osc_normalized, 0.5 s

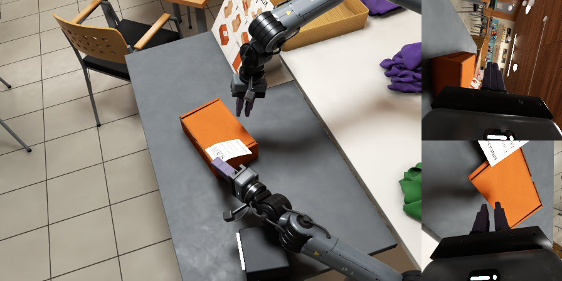R 649 -206 155, 21 13 -97, 95 21 23, 17. L 701 -9 154, 78 -63 0, 0 0 100, 0. Base. Camera 527 587 1052, 18 -59 -79, -98 -15 -11

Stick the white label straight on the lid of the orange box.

[0.213, 0.049, 0.119, 0.070, -0.118, 0.156, 1.00, 0.212, -0.598, -0.101, -0.002, 0.000, 0.029, 1.00, 0.000, 0.000, 0.000]
